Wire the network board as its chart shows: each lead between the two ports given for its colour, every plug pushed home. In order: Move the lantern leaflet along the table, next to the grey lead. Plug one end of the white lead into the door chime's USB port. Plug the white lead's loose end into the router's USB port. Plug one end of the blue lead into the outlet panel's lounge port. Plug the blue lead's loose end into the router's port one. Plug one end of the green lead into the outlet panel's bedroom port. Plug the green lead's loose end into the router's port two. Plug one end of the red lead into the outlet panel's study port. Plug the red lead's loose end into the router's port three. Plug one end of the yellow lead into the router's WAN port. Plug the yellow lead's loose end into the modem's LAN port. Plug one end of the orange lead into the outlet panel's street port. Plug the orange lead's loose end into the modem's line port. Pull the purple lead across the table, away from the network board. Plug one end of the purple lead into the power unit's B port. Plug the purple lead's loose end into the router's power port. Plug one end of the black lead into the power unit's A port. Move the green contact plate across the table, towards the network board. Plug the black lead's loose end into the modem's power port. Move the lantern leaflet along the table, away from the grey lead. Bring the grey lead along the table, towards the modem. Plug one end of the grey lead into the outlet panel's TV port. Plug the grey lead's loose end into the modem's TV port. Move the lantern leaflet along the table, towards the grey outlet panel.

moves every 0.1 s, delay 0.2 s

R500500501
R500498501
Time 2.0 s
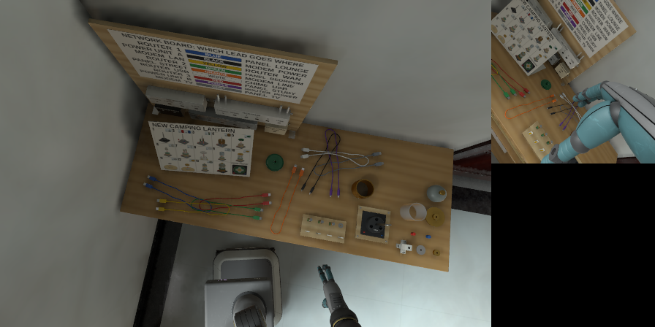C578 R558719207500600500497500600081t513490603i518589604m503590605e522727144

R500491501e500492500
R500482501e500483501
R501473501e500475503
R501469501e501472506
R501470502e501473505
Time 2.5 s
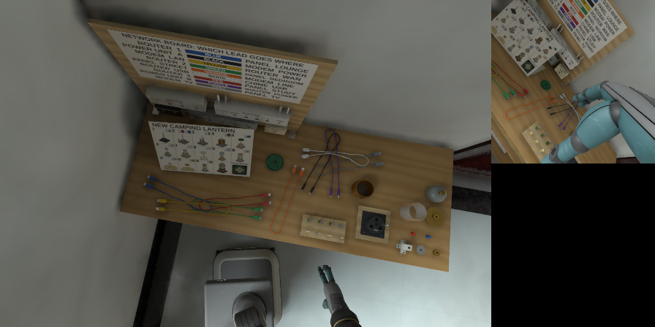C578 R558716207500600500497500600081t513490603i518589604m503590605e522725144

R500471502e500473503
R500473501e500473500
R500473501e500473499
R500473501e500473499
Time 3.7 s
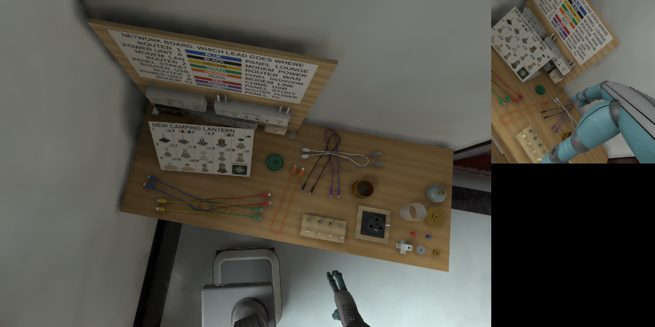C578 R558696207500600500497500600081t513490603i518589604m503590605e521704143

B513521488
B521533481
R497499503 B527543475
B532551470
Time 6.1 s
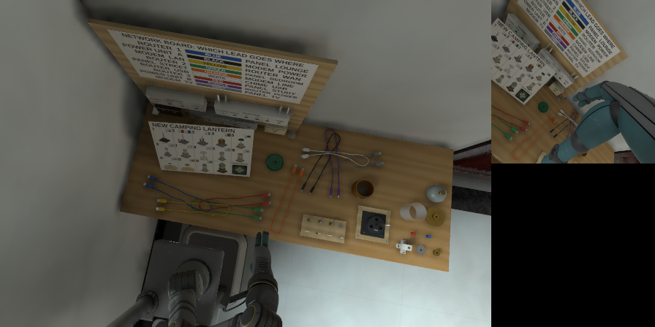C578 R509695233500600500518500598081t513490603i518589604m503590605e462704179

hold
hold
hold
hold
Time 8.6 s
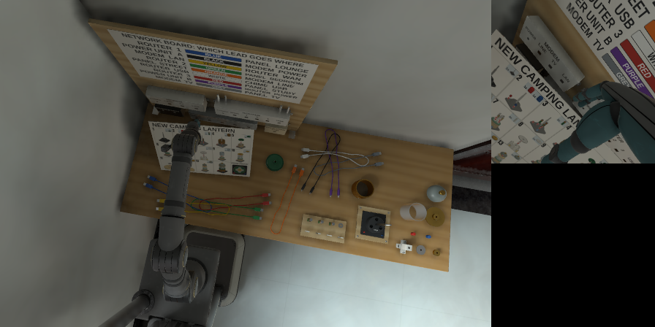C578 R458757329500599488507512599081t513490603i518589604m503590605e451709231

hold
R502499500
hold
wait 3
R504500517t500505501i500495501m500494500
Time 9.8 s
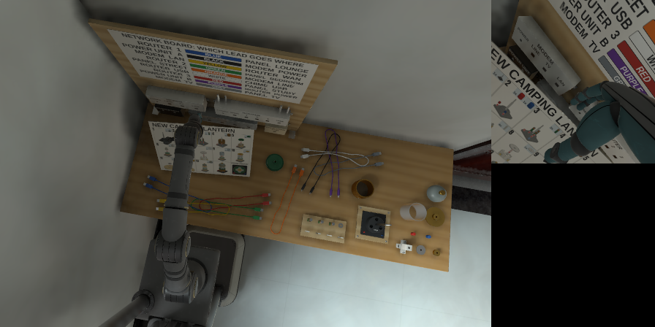C578 R460757338499599488508513599068t513499605i518579606m503580605e452715240

R501524502t500505500i500498500m500499500
Rt501518498i500490499m500495499
Rt500502500i500496500m500496500
Rt500502500m500498500
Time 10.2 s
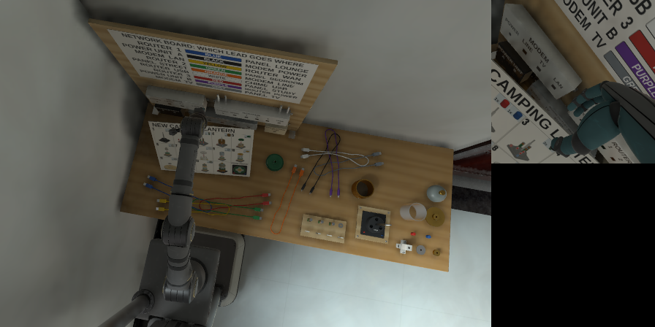C578 R461765345499599487508513599044t513511605i518567606m503568605e453721247

Rt500496500i500501500m500498500
Rm500499500
R500505500t500499500
R500515500
R499523500
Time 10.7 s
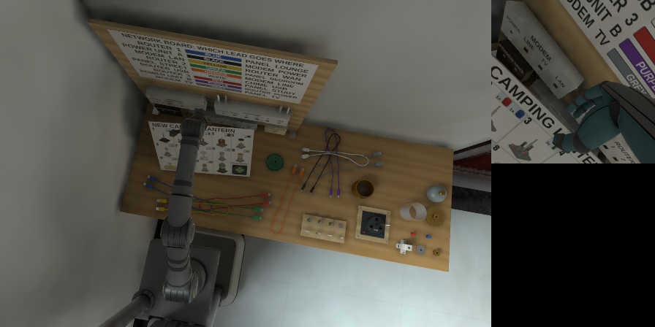C578 R461766345499599488508512599036t513515604i518563605m504564605e453721246

R498527499
R498525499
R498522499
R499516499
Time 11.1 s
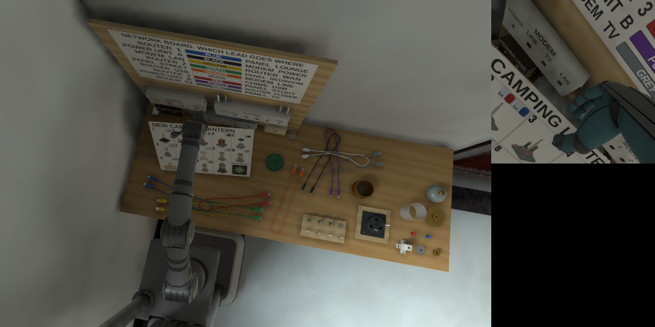C578 R461773345499599488508512599036t513515604i518563605m504564605e453721246

hold
hold
hold
hold
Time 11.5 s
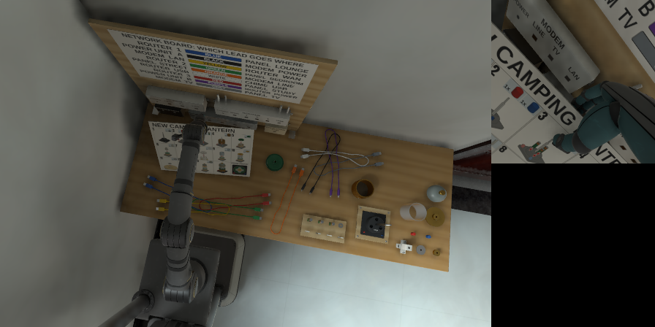C578 R460779344499599488508512599036t513515604i518563605m504564605e453721246

Rt500505500i500495500m500495500
hold
Ri500495500m500495500
Rt500504500i500495500m500495500
Rt500504500i500495500m500495500
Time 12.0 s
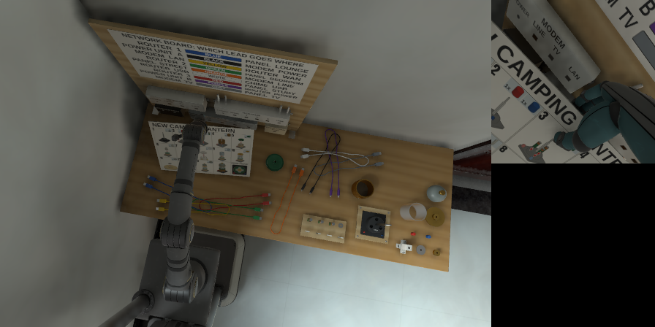C578 R460779344499599488508512599028t513519604i518559605m504560605e453721246

Rt500504500i500495500m500495500
Rt500504500i500495500m500495500
Rt500504500i500495500m500495500
Rt500504500i500495500m500495500
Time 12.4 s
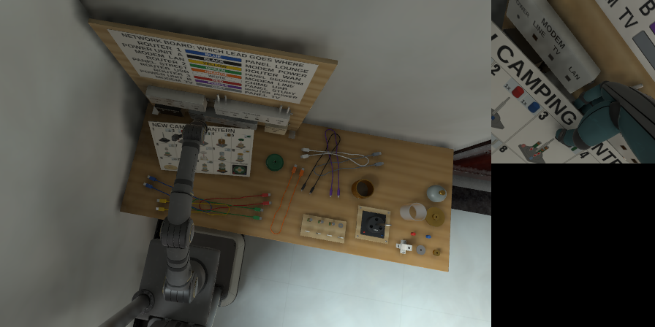C578 R460779344499599488508512599019t513523604i518554605m504554605e453721246

Rt500504500i500495500m500495500
Rt499505500i500494500m500495500
Rt499500500i500494500m500495500
Ri500495500m500495500
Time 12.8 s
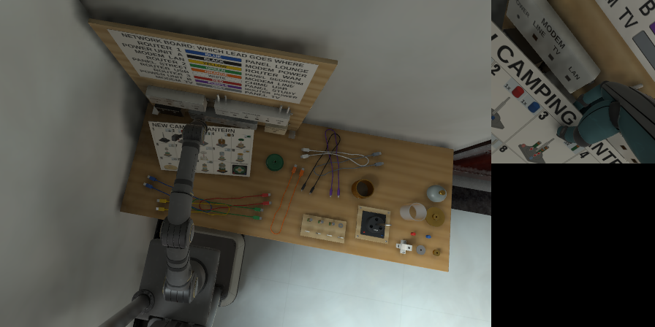C578 R460779344499599488508512599009t513526605i518548606m504548605e453721246

Rt501510497i499494497m500498498
Rt503524490i499487492m500495496
Rt505536481i498479487m501492494
Rt505537479i499479486m501492495
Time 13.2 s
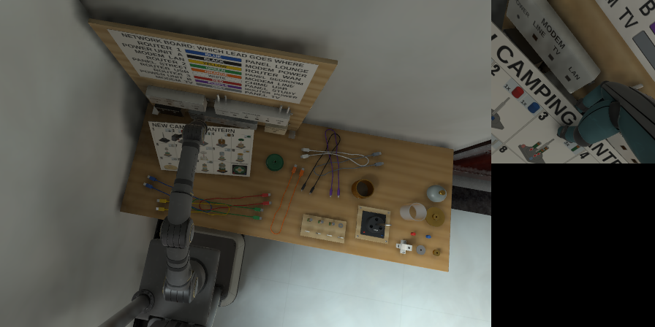C578 R460779344499599488508512599003t513527605i517543606m504543604e453721246

Rm500490494
Rt504532481
hold
R501497496
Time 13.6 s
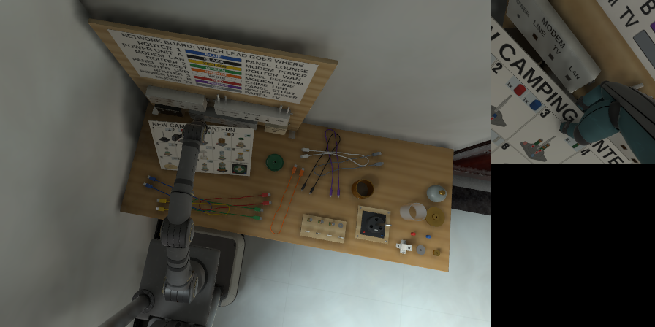C578 R460779344499599487508513599000t513532603i517542604m506543603e453721247

R501494488
R501489476
R501485464
R501482454m499488493
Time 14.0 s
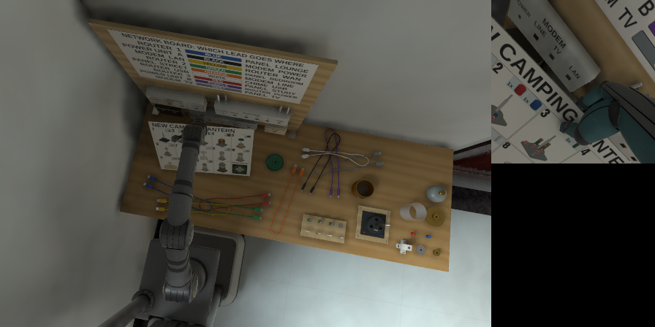C578 R460778343499599488508512599000t513533603i517542604m505543603e453720245

R499482449
R498477452
R498468463
R499456476
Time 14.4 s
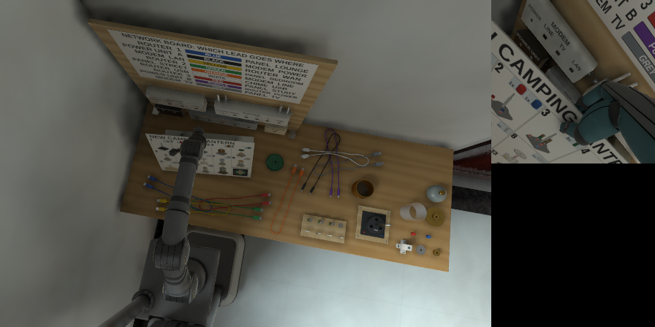C578 R460773328499599489508512599000t513532603i517541604m505542603e452710233

R500447487
R500443491
R499442492
R499444491
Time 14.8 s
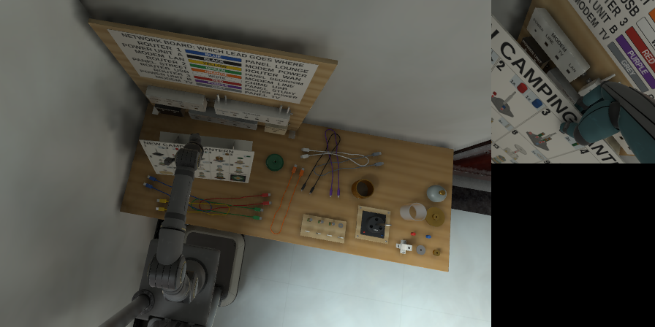C578 R459759320499599488508512599000t513532603i517541604m505542603e451704222

R498447489
R499458490
R499474493
hold
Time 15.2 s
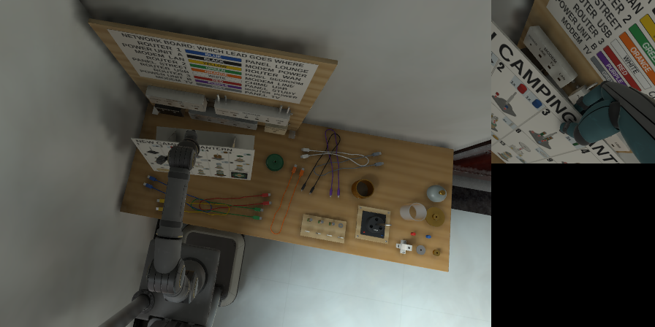C578 R458741316499599488508512599000t513532603i517541604m505542603e450703219

hold
hold
hold
hold
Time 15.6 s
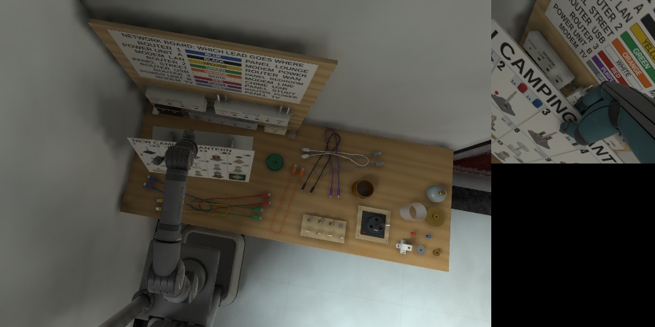C578 R458737315499599488508512599000t513532603i517541604m505542603e450703219

hold
hold
hold
Ri498480488m500489492 B500497500
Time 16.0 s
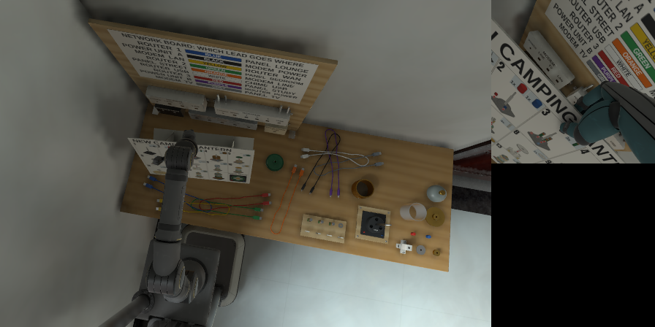C578 R458737315499599488508512599000t513532603i517541604m505542603e450703219

B500488500
B500475500
R504499500 B500461500
B499449500
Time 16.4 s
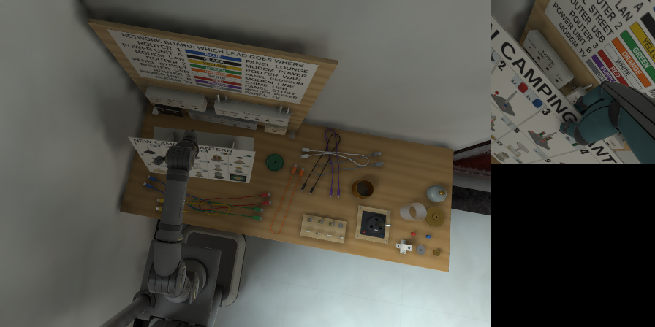C578 R460737315499599488508512599000t513532603i518541604m504541602e452703218

B499440500
B499434500
B500431500
B499431501
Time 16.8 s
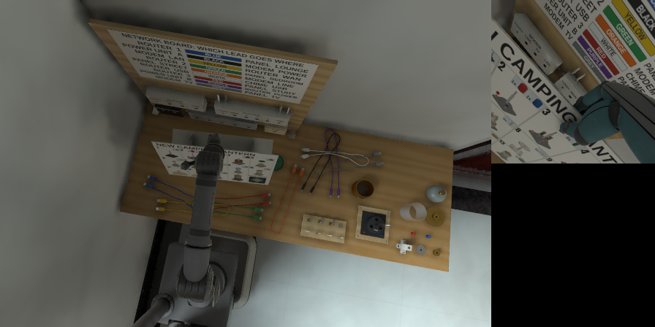C578 R481737311499599488508512599000t513532603i518541604m503541602e470703215

B499435501
B499442500
B500452500
B500464500
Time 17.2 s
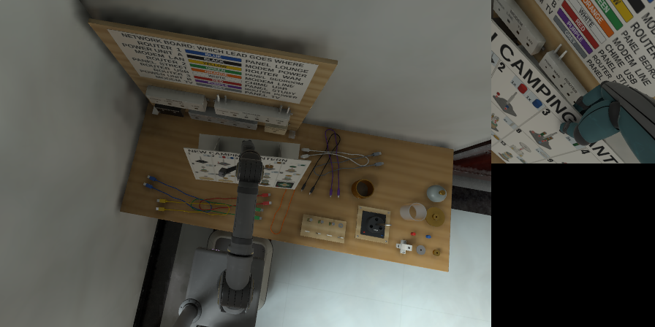C578 R507737306498599488508512599000t513532603i518541604m503541602e496703210

B500477500
B500490500
B500493500
B501488500
